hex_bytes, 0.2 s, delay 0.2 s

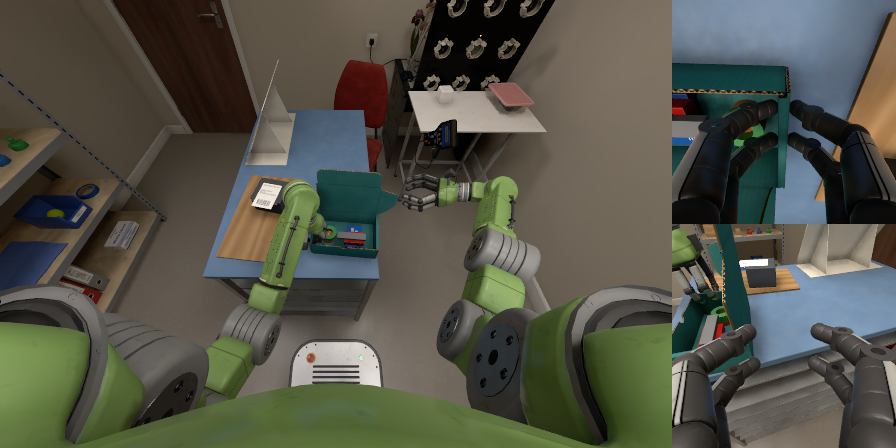R 246 587 504, -89 34 29, 31 -1 95, 50, tips 19 -33 146, 18 33 146, -18 33 147, -18 -33 146. L -82 669 385, 1 98 17, -100 0 10, 8, tips 19 12 146, 18 -13 147, -18 -13 146, -18 11 147. Base. Head 0 57. Camera 1572, 0 84 54, 100 0 0

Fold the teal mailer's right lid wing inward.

80080080080080080099F800800800800800800800800800800800800800800800800800800FFF80B6D37528009B16F48009AA6F980065C6E3800800800800800
